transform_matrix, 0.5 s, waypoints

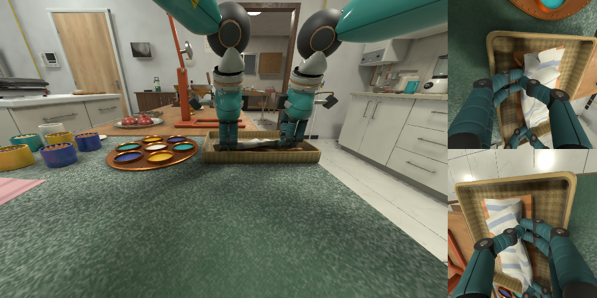R 587 -169 42, 35 -1 -94, -94 -1 -35, 0, tips 0 -4 142, 12 5 144, -12 5 144. L 568 -12 42, 34 -2 -94, 94 0 34, 0, tips 0 2 141, 12 -7 144, -12 -8 144. Base. Head 0 22. Camera 190 0 179, 93 0 -38, 0 -100 0
right matrix: 0.010 -0.936 0.353 0.587 -1.000 -0.014 -0.010 -0.169 0.014 -0.352 -0.936 0.042; gripper: 0.000; thumb: 0.000 -0.004 0.142; index: 0.012 0.005 0.144; middle: -0.012 0.005 0.144
left matrix: 0.010 0.940 0.340 0.568 1.000 -0.005 -0.016 -0.012 -0.013 0.340 -0.940 0.042; gripper: 0.000; thumb: 0.000 0.002 0.141; index: 0.012 -0.007 0.144; middle: -0.012 -0.008 0.144
base: 0.000 0.000 0.000
head: -0.002 0.385

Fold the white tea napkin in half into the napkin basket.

right matrix: 0.005 -0.926 0.378 0.573 -1.000 -0.010 -0.011 -0.168 0.014 -0.378 -0.926 0.044; thumb: 0.000 0.019 0.126; index: 0.012 -0.014 0.133; middle: -0.012 -0.014 0.133
left matrix: 0.011 0.933 0.359 0.550 1.000 -0.007 -0.011 -0.009 -0.008 0.359 -0.933 0.044; thumb: 0.000 -0.020 0.126; index: 0.012 0.014 0.133; middle: -0.012 0.010 0.134
head: 0.000 0.383
